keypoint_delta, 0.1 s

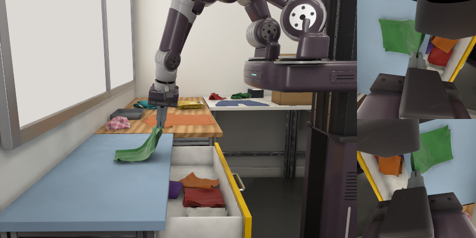R -63 207 1079, -12 96 -24, -99 -13 -1, 2. L -63 210 997, -13 97 22, 99 13 2, 4. Base. Camera 1136, 0 19 98, 100 1 0

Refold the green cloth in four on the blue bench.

R480502499494500499503500498 L483502498490499501499500500 B500500500
